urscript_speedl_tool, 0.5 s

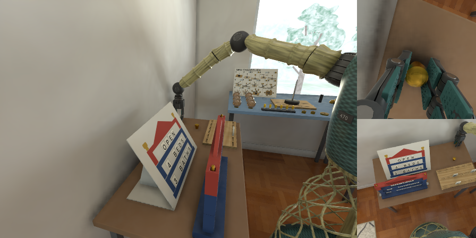R -4 499 1198, 1 100 0, 97 -1 -23, 27. Camera 515, -1 39 92, 100 2 0

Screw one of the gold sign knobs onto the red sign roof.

speedl(in_tool([-0.071, 0.037, -0.082, -0.01, 0.00, -0.16]), a=5)
rq_move(254)
